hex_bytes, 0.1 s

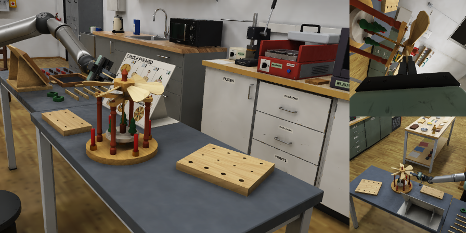R -223 247 1180, 57 4 -82, 45 -86 26, 3. Base. Camera 494, 2 31 95, 100 -5 0

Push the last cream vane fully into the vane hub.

80E8017F580A7F27FCFFC800800800
